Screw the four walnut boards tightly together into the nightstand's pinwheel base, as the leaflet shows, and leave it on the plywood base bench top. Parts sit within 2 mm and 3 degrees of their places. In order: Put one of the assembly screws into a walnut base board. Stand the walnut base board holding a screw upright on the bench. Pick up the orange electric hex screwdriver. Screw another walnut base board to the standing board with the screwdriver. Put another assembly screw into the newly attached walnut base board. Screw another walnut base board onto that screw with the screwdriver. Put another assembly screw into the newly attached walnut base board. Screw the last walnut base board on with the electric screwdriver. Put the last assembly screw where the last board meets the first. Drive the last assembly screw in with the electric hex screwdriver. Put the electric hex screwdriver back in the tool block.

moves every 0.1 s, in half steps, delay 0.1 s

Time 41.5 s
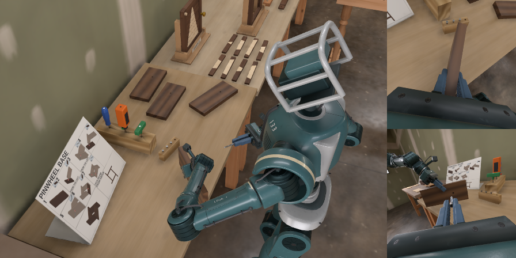C545 R539820546409499459459500591008e655800539 L494825515477582552591500541022e494763415

R410540461
R413540462
R418534465501500497500
R430522470
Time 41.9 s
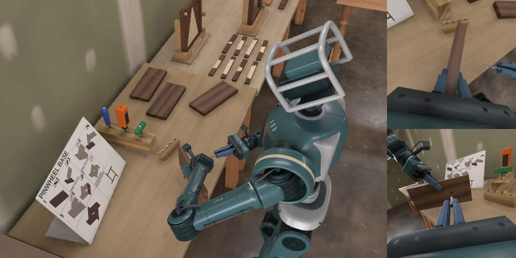C545 R517829536409499459459500591008e636812539 L494825515477582552591500541022e494763415

R447508477
R471502486
hold
hold
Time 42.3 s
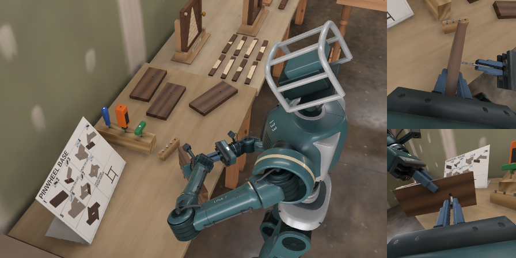C545 R508831532409500459459500591008e630814539 L494825515477582552591500541022e494763415

hold
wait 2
R498496492499506504509
R493494485498510507500
R494496487497508505500
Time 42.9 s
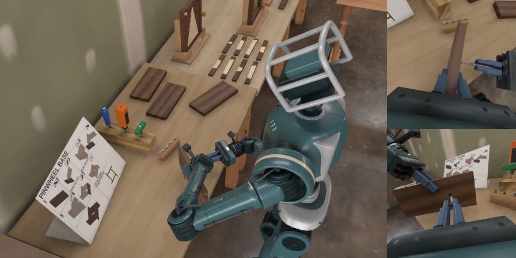C545 R507831532408500461461500592008e630814537 L494825515477582552591500541022e494763415

hold
R497500499500500500509
R495500497
R491500497
